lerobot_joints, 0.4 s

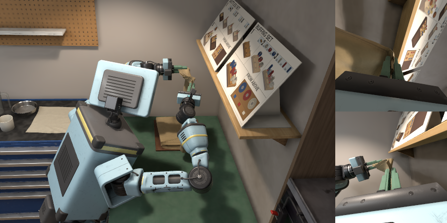R joints 129 38 -66 113 -141 30 62, 539 -6 524, 60 77 20, 79 -62 0, 5. L joints 146 49 -76 112 48 -51 150, 584 147 541, 92 -40 3, -4 -1 100, 7. Torso joints 375. Base. Camera -190 -1099 1241, 40 73 -56, 89 -45 4
{"right_j1.pos": 129.5, "right_j2.pos": 37.8, "right_j3.pos": -65.9, "right_j4.pos": 112.8, "right_j5.pos": -140.5, "right_j6.pos": 30.3, "right_j7.pos": 61.9, "right_grip.pos": 4, "left_j1.pos": 145.7, "left_j2.pos": 49.0, "left_j3.pos": -76.0, "left_j4.pos": 112.1, "left_j5.pos": 48.0, "left_j6.pos": -51.4, "left_j7.pos": 150.3, "left_grip.pos": 7, "t1.pos": 374.9, "forward.pos": 0.0, "left.pos": 0.0, "turn_left.pos": 0.0}

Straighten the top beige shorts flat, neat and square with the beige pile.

{"right_j1.pos": 129.5, "right_j2.pos": 37.8, "right_j3.pos": -65.8, "right_j4.pos": 112.8, "right_j5.pos": -140.7, "right_j6.pos": 30.4, "right_j7.pos": 62.0, "right_grip.pos": 0, "left_j1.pos": 139.3, "left_j2.pos": 49.6, "left_j3.pos": -72.6, "left_j4.pos": 115.5, "left_j5.pos": 34.0, "left_j6.pos": -49.6, "left_j7.pos": 157.5, "left_grip.pos": 5, "t1.pos": 374.8, "forward.pos": 0.0, "left.pos": -0.1, "turn_left.pos": 0.0}
